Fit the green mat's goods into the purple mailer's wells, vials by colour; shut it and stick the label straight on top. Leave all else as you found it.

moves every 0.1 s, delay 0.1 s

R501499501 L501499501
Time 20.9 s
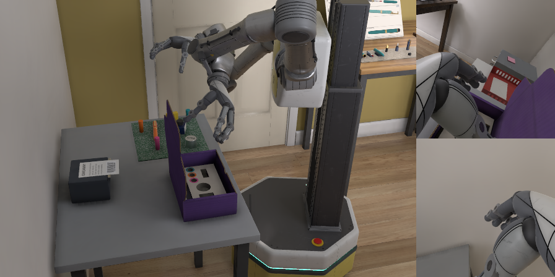C532 R463678680453554430413462531104t509490633i525612635m507613635r489613631e517734757 L496673550439556444428491569104t509510633i525388635m507387635r489387631e555597550

R501498501 L501497501
R501494501e500495500 L501493501e499495500
R501489501e501490500 L502489501e498489500
R501484501e502485501 L502484500e498484501
R501480501e500481501 L501479500e499480501
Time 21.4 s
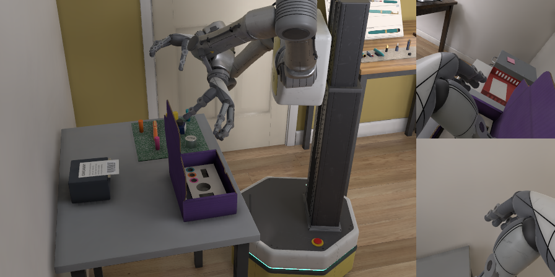C532 R463675680453554430413462531104t509490633i525612635m507613635r489613631e517732756 L496670550439556444428491569104t509510633i525388635m507387635r489387631e555595550

R501476501e498477499 L501475501e500479500
R502472501e495475498 L501472501e503478500
R502474501e497477498 L501474501e502478500
R501477500e500479500 L501477501e499479501
R501479501e501480501 L501479501e498479501
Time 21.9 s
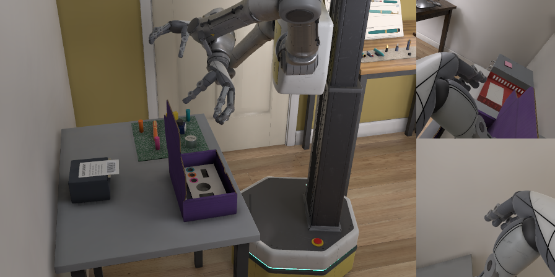C532 R463662680452554430413462531104t509490633i525612635m507613635r489613631e515720756 L496657550439556444428491569104t509510633i525388635m507387635r489387631e557584550

R501479501e500479501 L501478500e499479501
R501480501e501480501 L502479500e498479500
R501479501e501480500 L502478501e498479500
R501479501e501480500 L501479501e497479501
R501478501e500479500 L501478501e498479501
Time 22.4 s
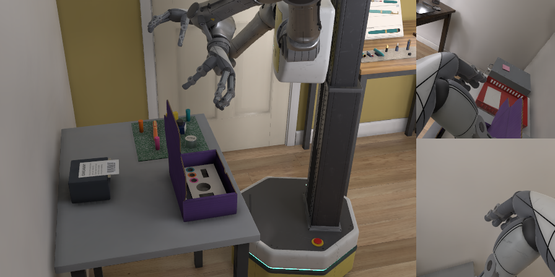C532 R462651680453554430413462531104t509490633i525612635m507613635r489613631e515709756 L496646550439556444428491569104t509510633i525388635m507387635r489387631e556573550

R501477501e500479500 L501477501e499479501
R502479501e501480501 L502478501e498479501
R502479500e501480501 L502478501e498479501
R501479501e501479501 L501478501e498479501
R501478501e500479501 L501478501e498479501
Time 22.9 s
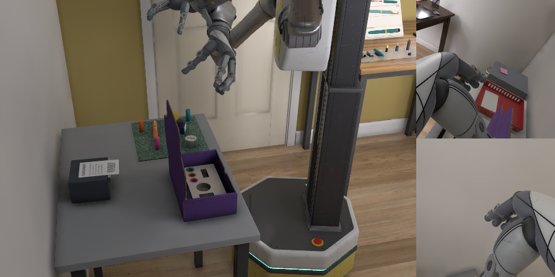C532 R463639680453554430413462531104t509490633i525612635m507613635r489613631e515695756 L496634550439556444428491569104t509510633i525388635m507387635r489387631e556559550

R501478501e500479500 L501478501e499479500
R502479501e501480500 L502479501e498479500
R502479501e501480500 L502478500e498479501
R501478501e501479501 L502478500e498479501
R501478501e501479501 L501478501e498478501
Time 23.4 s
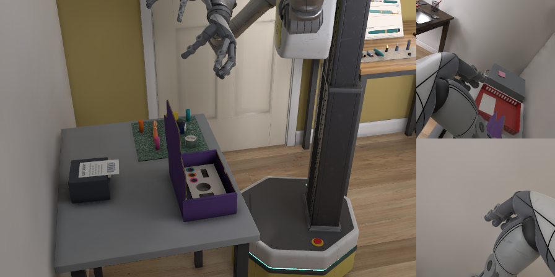C532 R463629680453554430413462531104t509490633i525612635m507613635r489613631e515686756 L496624550439556444428491569104t509510633i525388635m507387635r489387631e556550550

R501480501e502480502 L501480501e496479501
R501484501e506483503 L501484501e494480501
R501489501e505489502 L502489501e495486501
L502494501
hold
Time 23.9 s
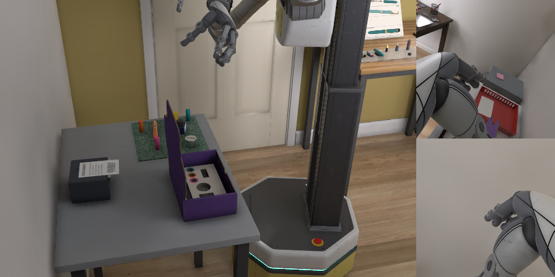C532 R463621680453554430413462531104t509490633i525612635m507613635r489613631e517677757 L496616550439556444428491569104t509510633i525388635m507387635r489387631e555540550

hold
hold
hold
B499501501
B497506503
B492515507
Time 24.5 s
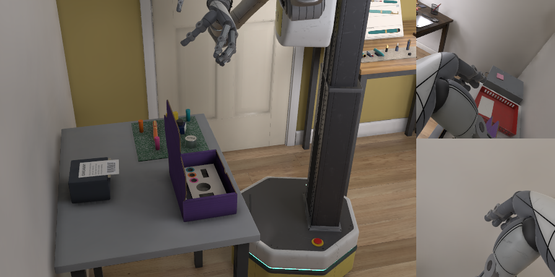C532 R462621680453554430412463531104t509490633i525612635m507613635r489613631e517677756 L496616550440556444428491569104t509510633i525388635m507387635r489387631e555540550

B487524511
B482532515
B478540519
B474547522
B471551524
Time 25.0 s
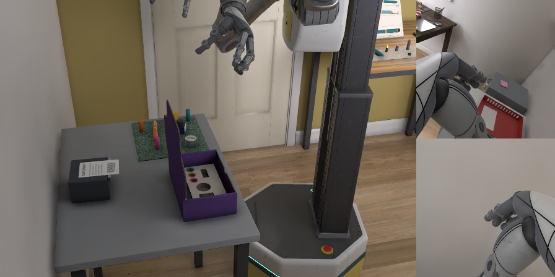C532 R469621660456554428411463527104t509490633i525612635m507613635r489613631e520677738 L508616532442556441425492565104t509510633i525388635m507387635r489387631e568540534

B469555526
B467558528
B466560528
B465561529
B466560529
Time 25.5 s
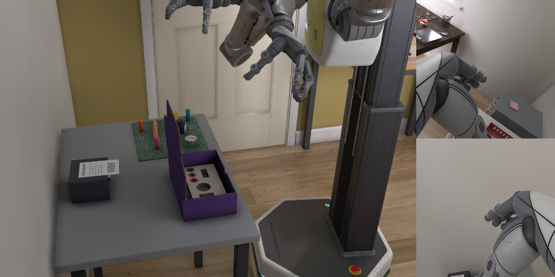C532 R487621617463554424409463518104t509490633i525612635m507613635r489613631e530677700 L538616493448556436419491558104t509510633i525388635m507387635r489387631e597540501

B468557528
B470553525
B472549523
B476543520
B480536517
